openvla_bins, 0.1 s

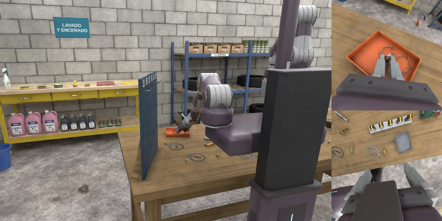R 604 -103 1252, 0 96 27, 97 -7 24, 94. L 92 145 1616, -40 44 80, 86 -13 50, 15. Base. Camera 608, 0 -96 -27

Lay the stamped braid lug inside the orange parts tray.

128 128 128 128 128 128 255 128 128 128 128 128 128 128 128 128 128
